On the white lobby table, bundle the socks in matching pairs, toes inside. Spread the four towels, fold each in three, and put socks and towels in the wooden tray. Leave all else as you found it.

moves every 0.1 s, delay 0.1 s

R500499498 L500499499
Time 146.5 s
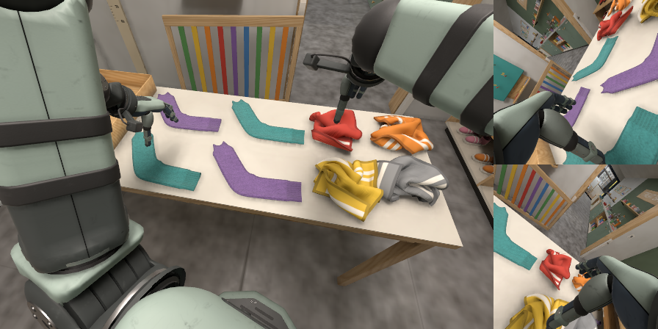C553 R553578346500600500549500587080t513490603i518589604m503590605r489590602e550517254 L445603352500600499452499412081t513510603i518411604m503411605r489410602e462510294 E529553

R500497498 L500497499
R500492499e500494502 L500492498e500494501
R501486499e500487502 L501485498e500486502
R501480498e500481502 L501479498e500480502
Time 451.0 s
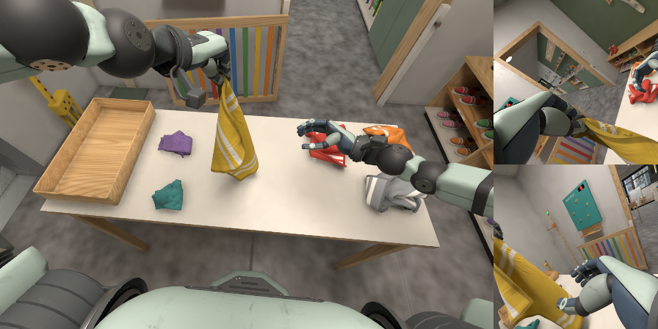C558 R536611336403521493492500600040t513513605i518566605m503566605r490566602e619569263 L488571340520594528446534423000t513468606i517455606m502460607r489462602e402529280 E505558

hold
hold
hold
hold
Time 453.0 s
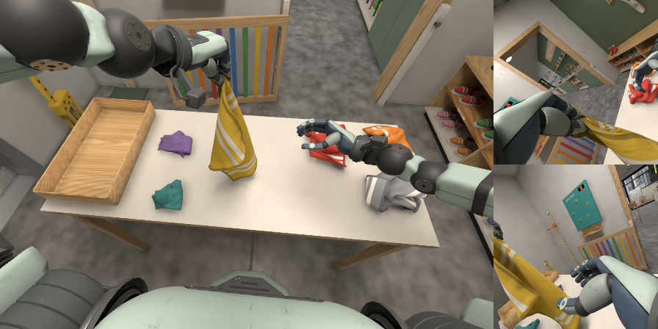C558 R536611336403521492492500600040t513513605i518566605m503566605r490566602e619569263 L488571340520594528446534423000t513468606i517455606m502460607r489462602e402529280 E505558

hold
hold
hold
hold
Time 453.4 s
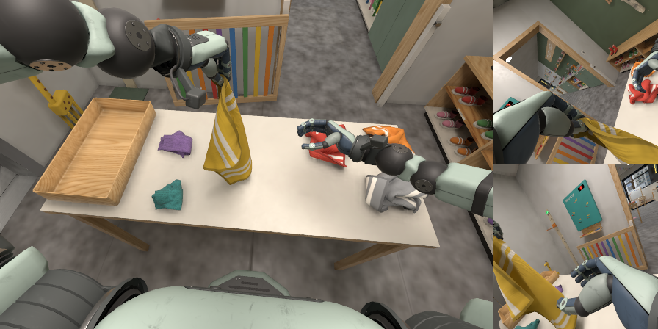C558 R536611336403521492492500600040t513513605i518566605m503566605r490566602e619569263 L488571340520594528446534423000t513468606i517455606m502460607r489462602e402529280 E505558

hold
hold
hold
hold
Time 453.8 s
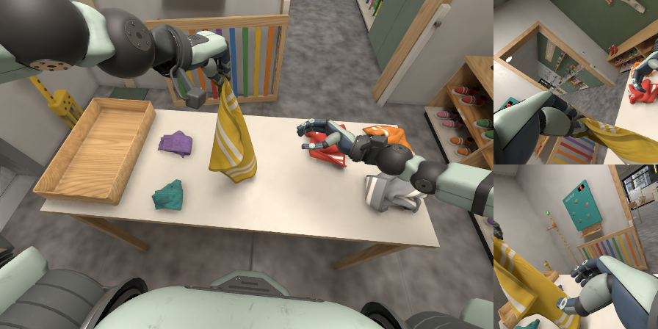C558 R536611336403521492492500600040t513513605i518566605m503566605r490566602e619569263 L488571340520594528446534423000t513468606i517455606m502460607r489462602e402529280 E505558

hold
hold
hold
hold
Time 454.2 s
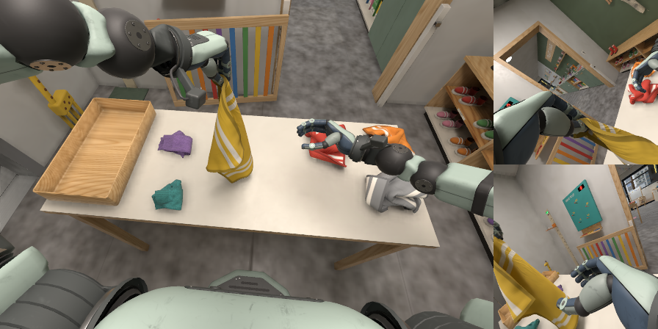C558 R536611336403521492492500600040t513513605i518566605m503566605r490566602e619569263 L488571340520594528446534423000t513468606i517455606m502460607r489462602e402529280 E505558

hold
hold
hold
hold
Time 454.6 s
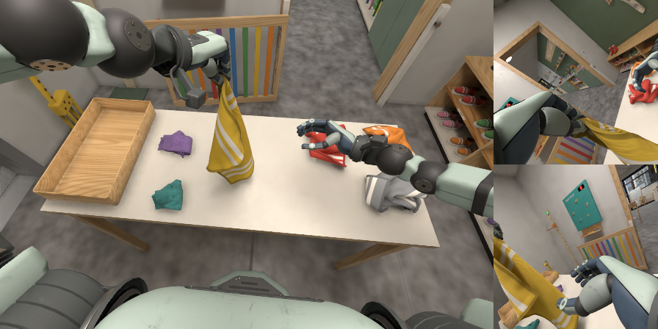C558 R536611336403521492492500600040t513513605i518566605m503566605r490566602e619569263 L488571340520594528446534423000t513468606i517455606m502460607r489462602e402529280 E505558

hold
hold
hold
hold
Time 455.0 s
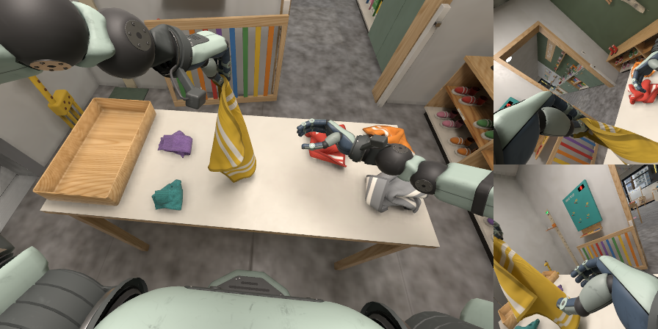C558 R536611336403521492492500600040t513513605i518566605m503566605r490566602e619569263 L488571340520594528446534423000t513468606i517455606m502460607r489462602e402529280 E505558

hold
hold
hold
hold
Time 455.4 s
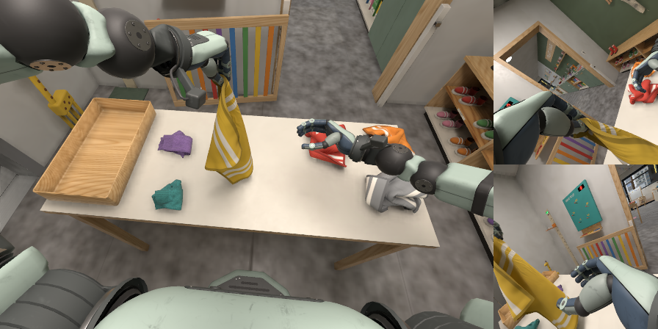C558 R536611336403521492492500600040t513513605i518566605m503566605r490566602e619569263 L488571340520594528446534423000t513468606i517455606m502460607r489462602e402529280 E505558

hold
hold
hold
hold
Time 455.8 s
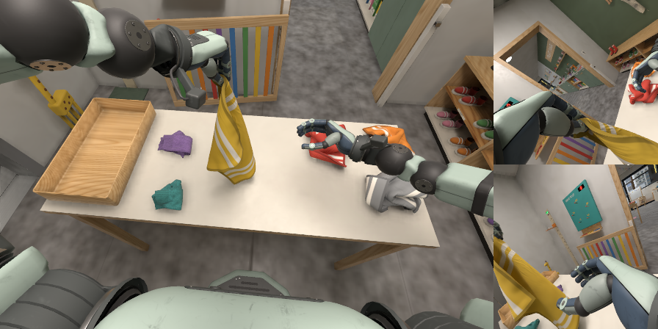C558 R536611336403521492492500600040t513513605i518566605m503566605r490566602e619569263 L488571340520594528446534423000t513468606i517455606m502460607r489462602e402529280 E505558

hold
hold
hold
hold
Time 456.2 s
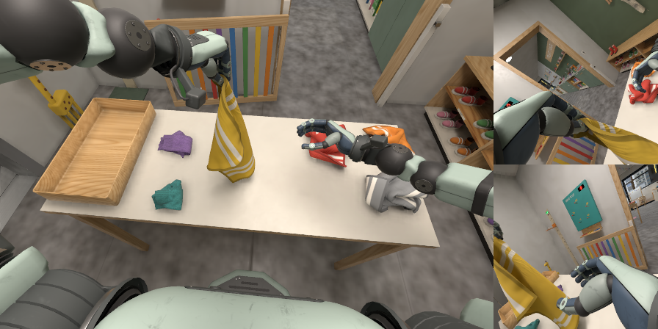C558 R536611336403521492492500600040t513513605i518566605m503566605r490566602e619569263 L488571340520594528446534423000t513468606i517455606m502460607r489462602e402529280 E505558

hold
hold
hold
hold
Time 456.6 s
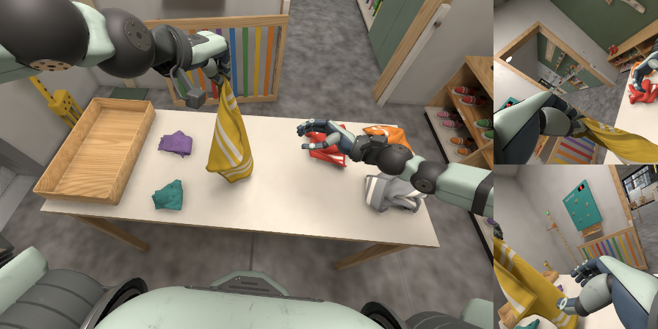C558 R536611336403521492492500600040t513513605i518566605m503566605r490566602e619569263 L488571340520594528446534423000t513468606i517455606m502460607r489462602e402529280 E505558

hold
hold
hold
hold
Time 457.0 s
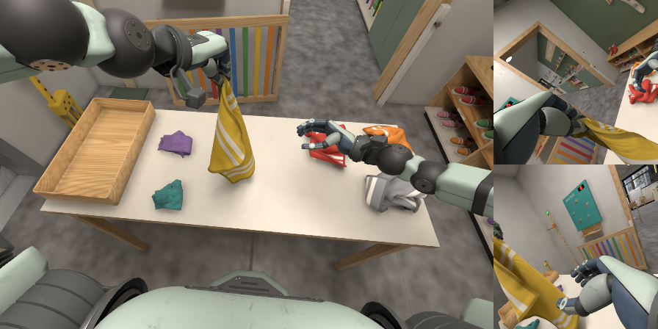C558 R536611336403521492492500600040t513513605i518566605m503566605r490566602e619569263 L488571340520594528446534423000t513468606i517455606m502460607r489462602e402529280 E505558

hold
hold
hold
hold
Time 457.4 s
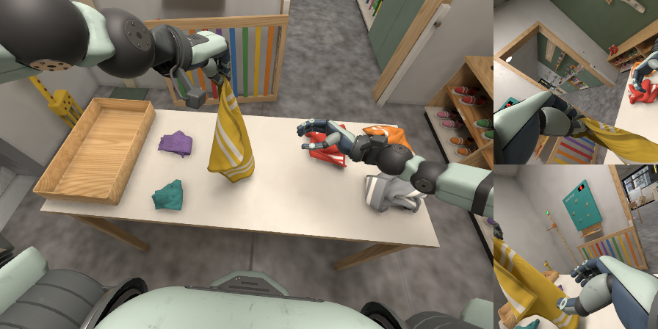C558 R536611336403521492492500600040t513513605i518566605m503566605r490566602e619569263 L488571340520594528446534423000t513468606i517455606m502460607r489462602e402529280 E505558

hold
hold
hold
hold
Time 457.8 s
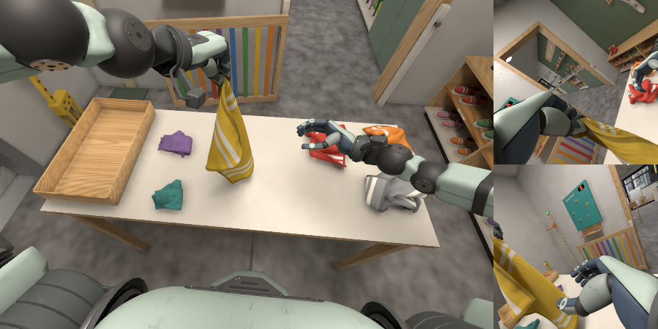C558 R536611336403521492492500600040t513513605i518566605m503566605r490566602e619569263 L488571340520594528446534423000t513468606i517455606m502460607r489462602e402529280 E505558

hold
hold
hold
hold
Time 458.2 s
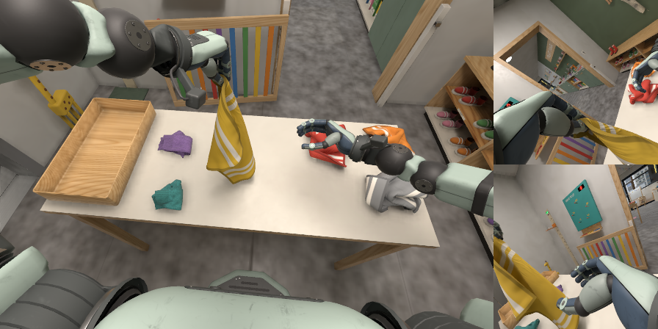C558 R536611336403521492492500600040t513513605i518566605m503566605r490566602e619569263 L488571340520594528446534423000t513468606i517455606m502460607r489462602e402529280 E505558

hold
hold
hold
hold
hold
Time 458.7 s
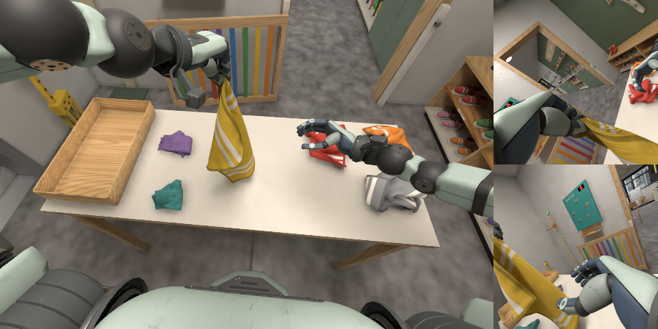C558 R536611336403521492492500600040t513513605i518566605m503566605r490566602e619569263 L488571340520594528446534423000t513468606i517455606m502460607r489462602e402529280 E505558

hold
hold
hold
hold
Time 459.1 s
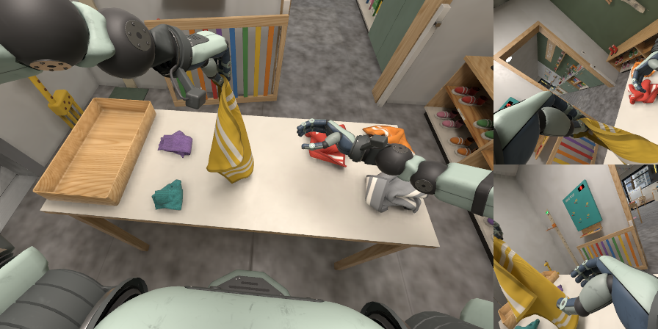C558 R536611336403521492492500600040t513513605i518566605m503566605r490566602e619569263 L488571340520594528446534423000t513468606i517455606m502460607r489462602e402529280 E505558

hold
hold
hold
R486502498500495501500t500499500i500501500m500501500r500501500
